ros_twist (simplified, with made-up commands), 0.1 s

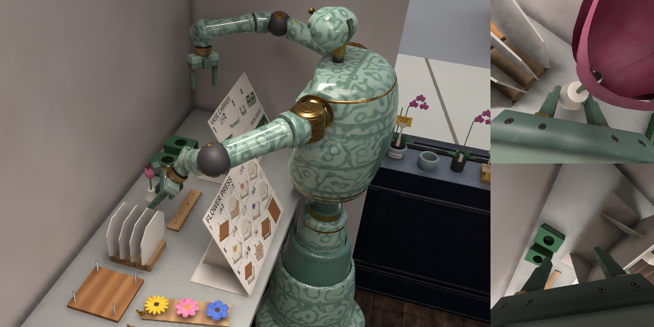R 571 -98 278, -7 10 -99, -60 -80 -3, 80. L 499 400 90, 53 34 -78, 54 -84 0, 43. Base. Camera -339 1595 1303, 31 -74 -59, -91 -42 4

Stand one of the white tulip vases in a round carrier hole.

right_twist: {linear: {x: 0.000, y: 0.000, z: 0.000}, angular: {x: 0.00, y: 0.00, z: 0.00}}
right_gripper: {position: 0.080}
left_twist: {linear: {x: 0.017, y: -0.033, z: 0.137}, angular: {x: 0.00, y: 0.01, z: -0.48}}
left_gripper: {position: 0.037}
cmd_vel: {linear: {x: 0.000, y: 0.000}, angular: {z: 0.00}}
